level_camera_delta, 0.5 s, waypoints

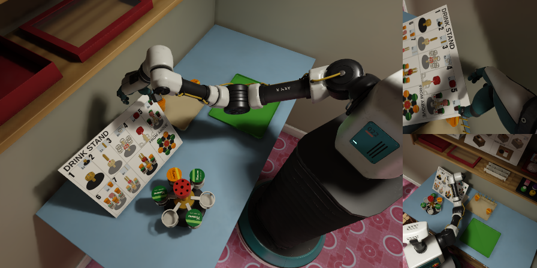R -225 647 561, -3 96 26, -99 0 -12, 72, tips 15 3 124, 23 90 126, 7 90 125, -10 40 66, -21 39 60. Base. Camera 1745, 0 84 54, 100 0 0

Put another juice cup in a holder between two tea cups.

R497548606500496501500t500500500i500501500m500501500r500500500l500500500 B500500500
